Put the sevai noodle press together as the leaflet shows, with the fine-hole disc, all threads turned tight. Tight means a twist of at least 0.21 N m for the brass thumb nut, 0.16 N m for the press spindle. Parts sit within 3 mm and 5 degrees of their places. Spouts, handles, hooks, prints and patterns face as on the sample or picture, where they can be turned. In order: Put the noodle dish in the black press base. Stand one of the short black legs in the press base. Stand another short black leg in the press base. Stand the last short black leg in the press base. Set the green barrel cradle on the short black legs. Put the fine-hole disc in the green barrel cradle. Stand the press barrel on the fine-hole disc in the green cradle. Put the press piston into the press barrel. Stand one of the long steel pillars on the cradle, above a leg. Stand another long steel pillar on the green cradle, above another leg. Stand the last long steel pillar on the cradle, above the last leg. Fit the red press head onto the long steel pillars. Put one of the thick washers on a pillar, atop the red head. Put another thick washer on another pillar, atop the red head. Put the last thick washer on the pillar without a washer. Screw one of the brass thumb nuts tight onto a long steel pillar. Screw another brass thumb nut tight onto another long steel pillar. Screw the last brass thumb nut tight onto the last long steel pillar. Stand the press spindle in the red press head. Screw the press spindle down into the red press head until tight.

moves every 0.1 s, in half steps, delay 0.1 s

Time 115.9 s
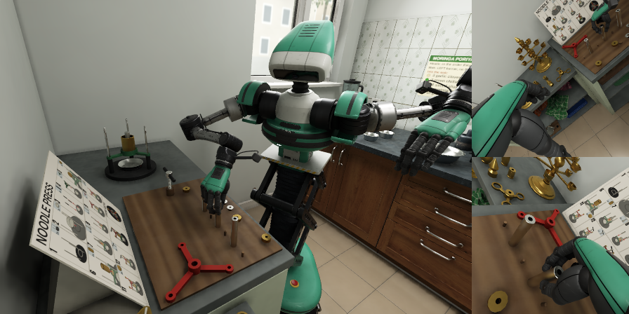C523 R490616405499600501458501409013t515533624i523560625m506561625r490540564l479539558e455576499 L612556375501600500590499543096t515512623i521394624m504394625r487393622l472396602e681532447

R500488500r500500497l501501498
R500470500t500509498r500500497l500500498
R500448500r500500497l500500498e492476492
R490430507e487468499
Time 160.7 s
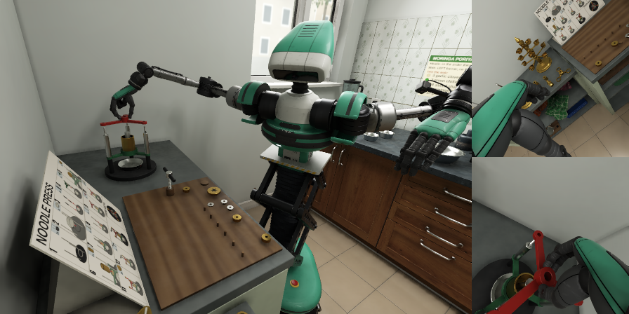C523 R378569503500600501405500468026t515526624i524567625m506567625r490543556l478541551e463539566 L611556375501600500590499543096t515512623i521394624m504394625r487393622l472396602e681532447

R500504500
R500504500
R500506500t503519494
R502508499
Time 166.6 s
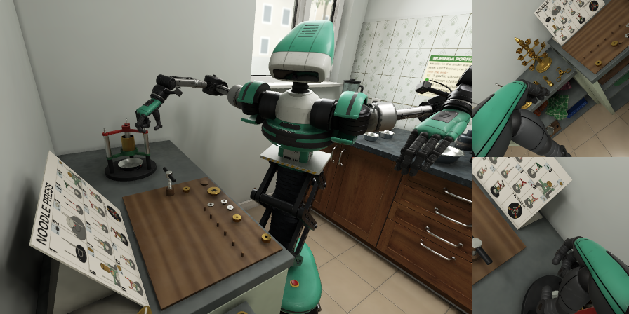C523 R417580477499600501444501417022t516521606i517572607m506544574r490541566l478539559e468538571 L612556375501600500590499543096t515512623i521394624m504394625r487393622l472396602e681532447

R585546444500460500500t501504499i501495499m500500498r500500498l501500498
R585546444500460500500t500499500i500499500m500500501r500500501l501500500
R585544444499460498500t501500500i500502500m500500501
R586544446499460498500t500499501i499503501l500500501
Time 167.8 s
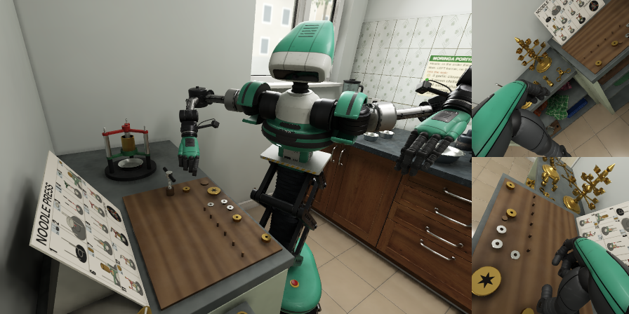C523 R467609442500600501524501403021t517522607i517572608m506544574r491540566l479539559e451555546 L612556375501600500590499543096t515512623i521394624m504394625r487393622l472396602e681532447

R566580456500470500500
R546580469500478500500
R526570484
R509544496498496501500
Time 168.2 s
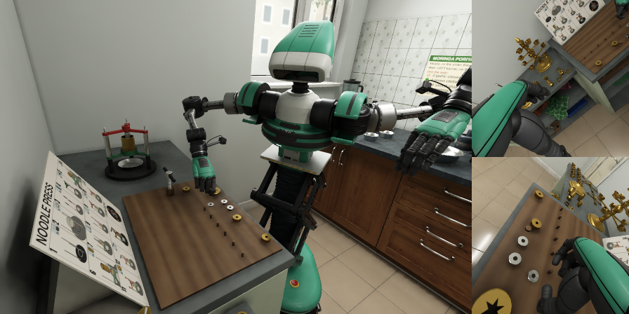C523 R479622435500600502541502409021t517522607i517572608m506544574r491540566l479539559e449562536 L612556375501600500590499543096t515512623i521394624m504394625r487393622l472396602e681532447

R503520501
hold
hold
hold
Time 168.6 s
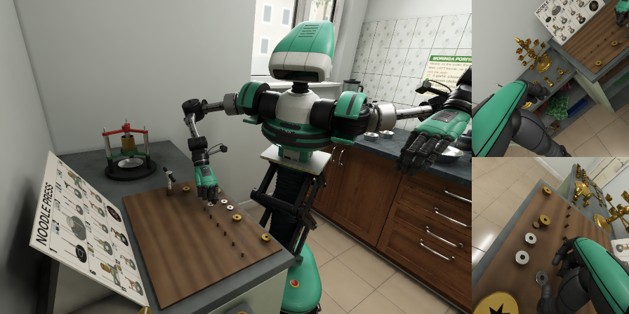C523 R480628434499600501543501410021t517522607i517572608m506544574r491540566l479539559e449565535 L612556375501600500590499543096t515512623i521394624m504394625r487393622l472396602e681532447

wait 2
R497498499
hold
R499498498
hold
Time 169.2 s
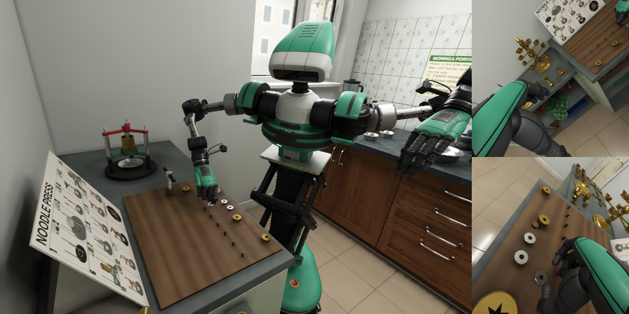C523 R479628434499600501543501409021t517522607i517572608m506544574r491540566l479539559e449565535 L612556375501600500590499543096t515512623i521394624m504394625r487393622l472396602e681532447

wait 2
R500514500
R501528502t500503500i500497500
R501536502t501505500i501495500
R500532500i501495500
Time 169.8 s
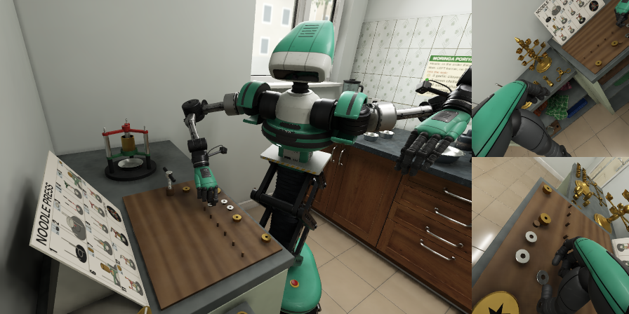C523 R480632434499600501543501410019t517523607i517571608m506544574r491540566l479539559e449566534 L612556375501600500590499543096t515512623i521394624m504394625r487393622l472396602e681532447

R500520500i500495500
Ri500495500
Rt500502499i501495500
Rt500503500i501495500
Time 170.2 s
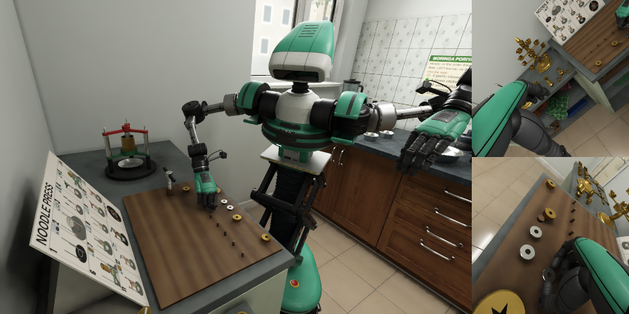C523 R480635434499600501543501410012t518527607i518564608m506544574r491540566l479539559e450567534 L612556375501600500590499543096t515512623i521394624m504394625r487393622l472396602e681532447

Rt500503500i501495500
Rt500499500i500499500
Rt500502498i500497498m500500499r500500498l500500499
R498498501t500503498m500500497r500500497l500500498
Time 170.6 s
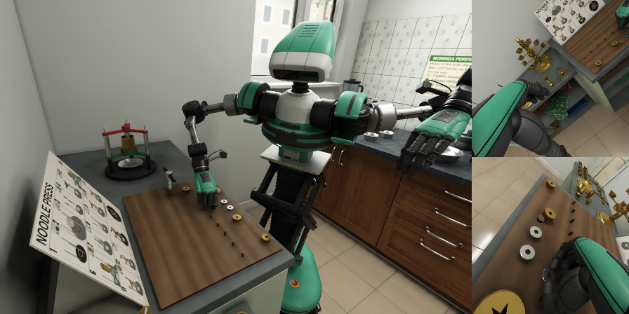C523 R480635434499600501543501410010t518528606i518562608m506544574r491540566l479539559e450567534 L612556375501600500590499543096t515512623i521394624m504394625r487393622l472396602e681532447

R500492500t500505498i500496498l501500497
R500480500i501494498m500500497r499500497
R500464500t500505498i501493497m500500497r499500497l501500497
R494444502500502500500m500500497r500500497
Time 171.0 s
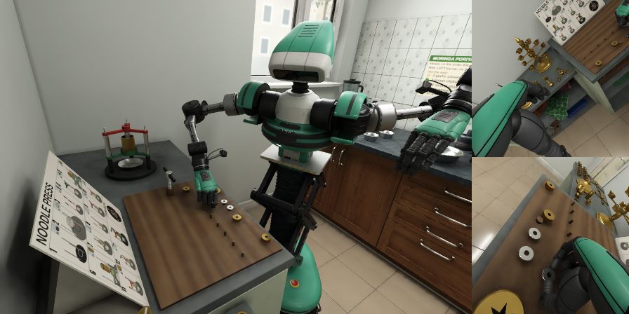C523 R479632434499600501542501409009t518529607i518563608m506544570r490540562l479539556e449566534 L612556375501600500590499543096t515512623i521394624m504394625r487393622l472396602e681532447

R485422506500506500500
R467412514500516500500t500506497i501492496m500500497r500501497l500500498
R445418524499528498500
R429434533499538498500
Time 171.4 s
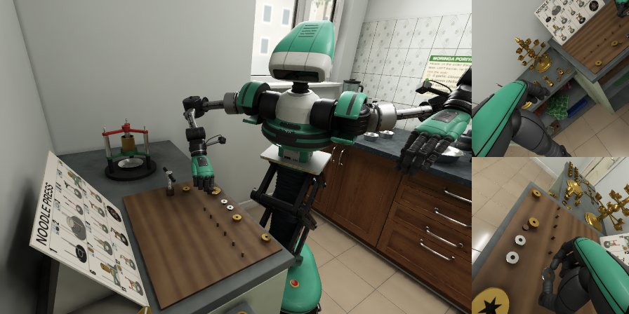C523 R473616437499600500533501406009t518529607i518563608m506544566r490541559l479539553e450559541 L612556375501600500590499543096t515512623i521394624m504394625r487393622l472396602e681532447

R423448533500540500500m500500497r500501498l500501499
R423454533502540499500
R423458533502540499500
R421460534500540500500m500501499r499501498l500501499
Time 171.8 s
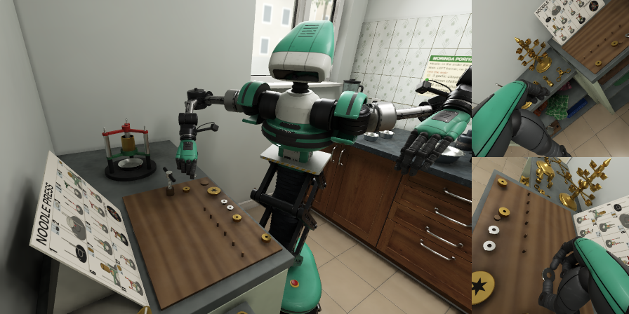C523 R458606444500600501505501400009t518529607i518563608m506544564r490542557l479540552e453551551 L612556375501600500590499543096t515512623i521394624m504394625r487393622l472396602e681532447

R421460534501540502500
R421460534501540502500
R423460533500540500500
R423460533500540500500
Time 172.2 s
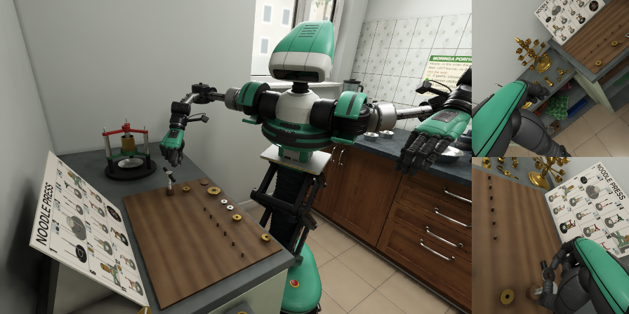C523 R442598451500600500478500403010t518529607i518563608m506545563r489542556l478541551e456546558 L612556375501600500590499543096t515512623i521394624m504394625r487393622l472396602e681532447

R423460533500540500500
R423460533500538500500
R423460533500538500500
R421460534501540502500
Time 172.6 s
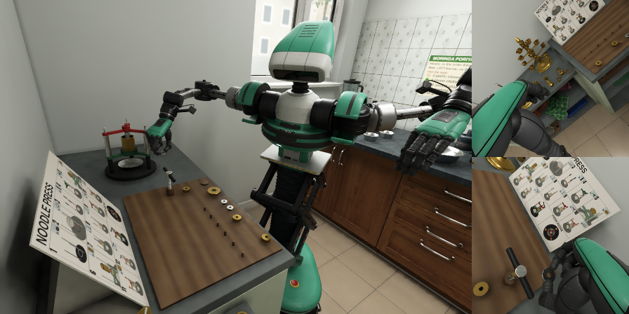C523 R427590458500600500452500412010t518529607i518563608m506545563r489542556l478541551e459543561 L612556375501600500590499543096t515512623i521394624m504394625r487393622l472396602e681532447

R423460533501540502500
R422460531500540500500
R422460531500540500500
R423460533502540499500
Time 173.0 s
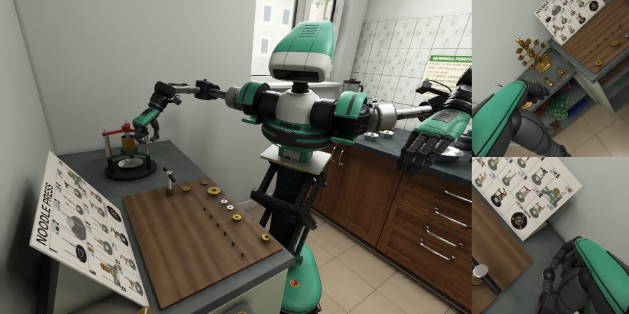C523 R413583464500600500432500426010t518529607i518563608m506545563r489542556l478541551e459543561 L612556375501600500590499543096t515512623i521394624m504394625r487393622l472396602e681532447

R423460533503540501500
R423460533501540502500
R423460533501540502500
R423458533500540500500
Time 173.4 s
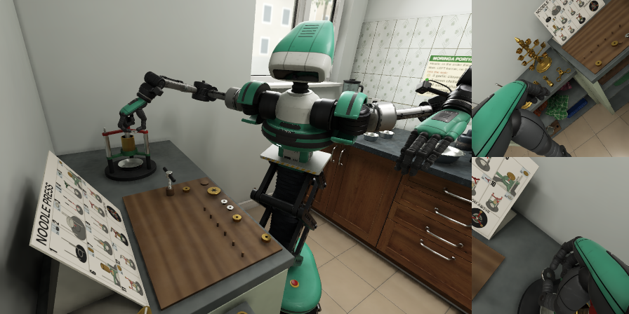C523 R398575471500600500415500448010t518529607i518563608m506545563r489542556l478541551e457545558 L612556375501600500590499543096t515512623i521394624m504394625r487393622l472396602e681532447

R423460533500540500500
R422460531501540502500e477512457
R422460531501540502500e478506453
R422462531501538502500
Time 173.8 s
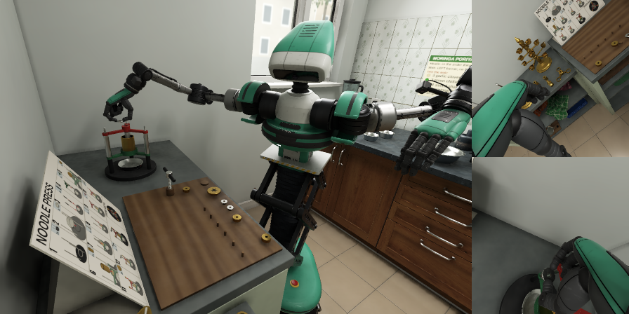C523 R381566478501600500403501477010t518529607i518563608m506545563r489542556l478541551e452547548 L612555375501600500590499543096t515512623i521394624m504394625r487393622l472396602e681532447

R423470533501538502500
R427486532501538502500
R434508528503534501500
R450528521503526501500
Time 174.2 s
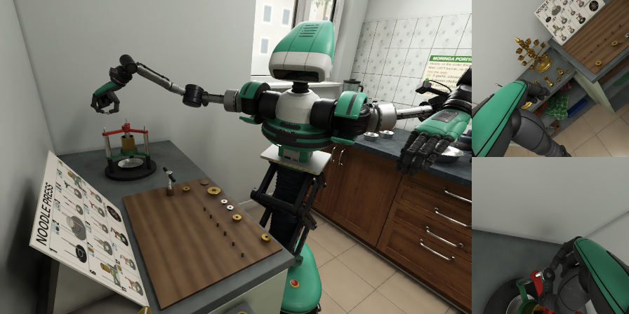C523 R367563485501600500400501502010t518529607i518563608m506545563r489542556l478541551e448548538 L612556375501600500590499543096t515512623i521394624m504394625r487393622l472396602e681532447

R472542510501514502500
R490538502
R498522501
hold
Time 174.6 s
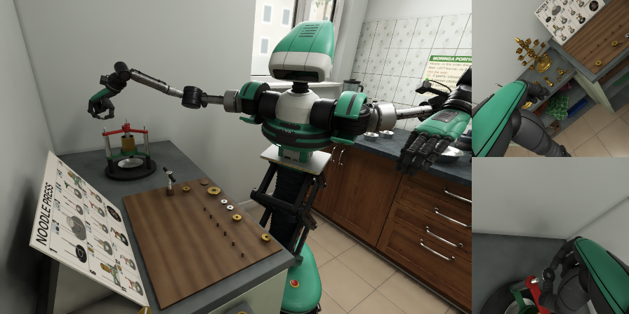C523 R363570487501600500400501508010t518529607i518563608m506545563r489542556l478541551e448550537 L612556375501600500590499543096t515512623i521394624m504394625r487393622l472396602e681532447

hold
hold
R500516500
R500532500
R500536500
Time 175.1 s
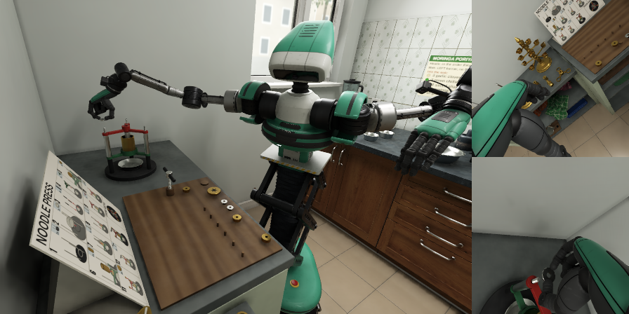C523 R363572486500600501400500508010t518529607i518563608m506545563r489542556l478541551e448550538 L612556375501600500590499543096t515512623i521394624m504394625r487393622l472396602e681532447

R500530500
R502520499
R502512499
R500506500
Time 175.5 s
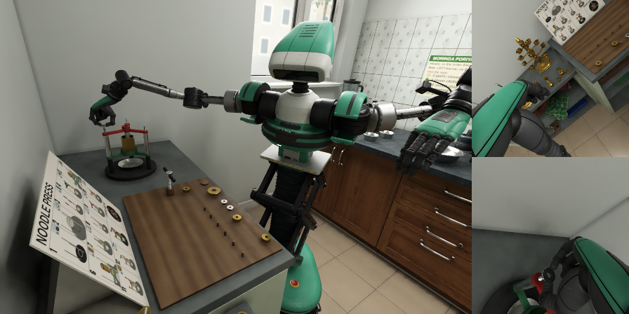C523 R363577486500600501400500508010t518529607i518563608m506545563r489542556l478541551e449551540 L612556375501600500590499543096t515512623i521394624m504394625r487393622l472396602e681532447

R500506500
R501508502
R500508500
hold
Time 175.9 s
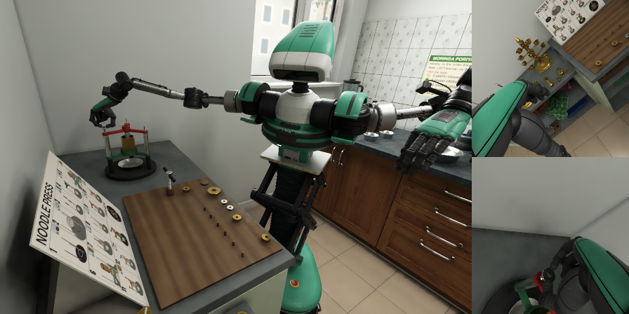C523 R363578486500600501400500508010t518529607i518563608m506545563r489542556l478541551e449551540 L612556375501600500590499543096t515512623i521394624m504394625r487393622l472396602e681532447

R500502500
hold
hold
hold
R500510500
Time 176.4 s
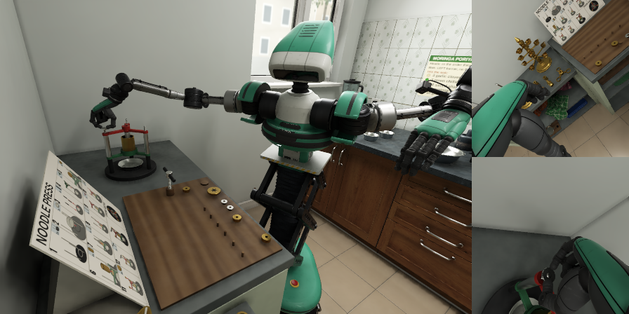C523 R363579486500600501400500508010t518529607i518563608m506545563r489542556l478541551e449551540 L612556375501600500590499543096t515512623i521394624m504394625r487393622l472396602e681532447

R500520500t499504498i501494498l500501500
R500520500t500501499i501498499
R500512500t500499500i500501500l500499500
Rt500498500l500499500
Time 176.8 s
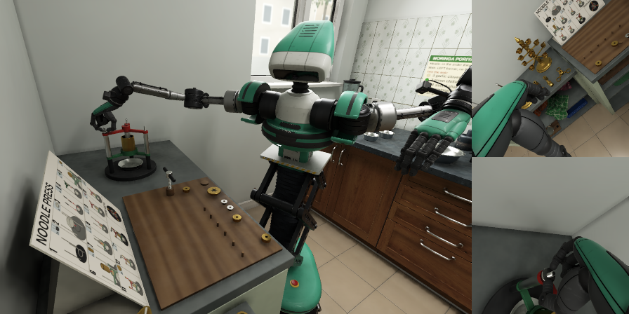C523 R363582487500600501400500508010t517529607i518563608m506545563r489543556l478542551e449552541 L612556375501600500590499543096t515512623i521394624m504394625r487393622l472396602e681532447

Rt500497501i499502500
Rt500498500i499504500m500499504r500499502l501499502
Rt500505499i500499499m500499511r501498510l502498508
Rt500505498i501495498
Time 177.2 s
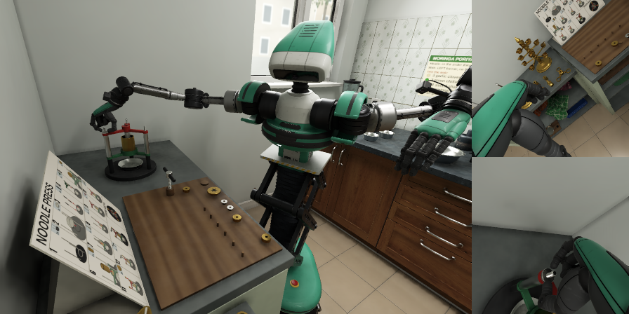C523 R363583486500600501400500508012t517528607i517565608m506544568r490541559l478539554e449552541 L612556375501600500590499543096t515512623i521394624m504394625r487393622l472396602e681532447

Rt500502499i500497499r500499507
Rt500500499m500500502
Rt500501499i500499499m500500499r499500500l500501500
Rt500500501i500498501m500500501l500500501
Rt500499501i500500501
Rt500502500i500498500m500500499r500500499l500500499
